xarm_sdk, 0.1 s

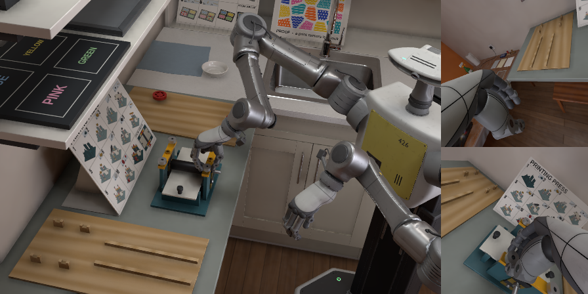R 574 -320 145, 0 1 -100, 74 -68 -1, 19, tips 16 33 134, 25 69 135, 7 67 134, -11 46 60. L 526 58 183, 0 -1 -100, -100 2 0, 30, tips 15 -28 134, 25 -74 135, 7 -73 135, -11 -74 131. Base. Camera 1345 788 1235, -47 -64 -60, -83 56 6
right.set_servo_cartesian([573.6, -320.4, 144.6, -179.5, -0.4, 47.4])
right.set_gripper_position(152)
right.move_thumb(15.7, 33.3, 133.9)
right.move_index(25.3, 69.1, 135.0)
right.move_middle(6.6, 67.1, 134.4)
right.move_ring(-10.8, 46.2, 60.2)
left.set_servo_cartesian([526.2, 57.8, 183.1, -180.0, -0.3, -91.4])
left.set_gripper_position(242)
left.move_thumb(14.8, -27.7, 134.1)
left.move_index(25.4, -73.7, 135.5)
left.move_middle(7.0, -73.3, 135.1)
left.move_ring(-11.2, -74.0, 131.3)
base.move(0.0, 0.0, 0.0)

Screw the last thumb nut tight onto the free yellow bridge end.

right.set_servo_cartesian([574.3, -319.4, 143.5, -180.1, 0.2, 17.1])
right.set_gripper_position(32)
right.move_thumb(14.2, 49.1, 129.3)
right.move_index(24.2, 59.9, 132.6)
right.move_middle(6.6, 61.1, 132.0)
right.move_ring(-10.7, 45.8, 60.4)
left.set_servo_cartesian([526.2, 57.8, 183.1, -180.0, -0.4, -91.4])
left.move_thumb(14.7, -27.8, 134.1)
left.move_index(24.7, -74.4, 135.5)
left.move_middle(7.0, -72.6, 135.2)
left.move_ring(-11.1, -74.0, 131.2)
base.move(0.0, 0.1, 0.0)
